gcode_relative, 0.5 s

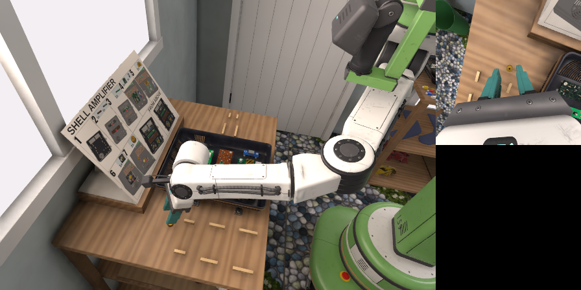R 778 450 65, 22 19 -96, 64 -77 0, 34. Base. Camera 548 789 778, 21 -66 -72, -93 -37 7

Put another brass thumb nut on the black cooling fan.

G91 G1 X1.5 Y0.9 Z-36.6 A-9.9 B11.2 C-1.0 S34.5
